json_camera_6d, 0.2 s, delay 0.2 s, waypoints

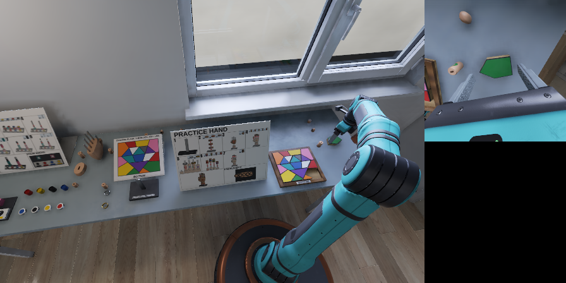R 667 -27 1065, -1 58 82, 82 -46 34, 94. Camera 898, 1 -58 -82
{"arm": {"position": [0.667, -0.027, 1.065], "rotation": [-0.571, -0.673, 0.470, 0.821, -0.460, 0.338], "gripper": 0.094}}

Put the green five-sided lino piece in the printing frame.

{"arm": {"position": [0.667, -0.018, 1.077], "rotation": [-0.580, -0.668, 0.465, 0.814, -0.470, 0.340], "gripper": 0.094}}
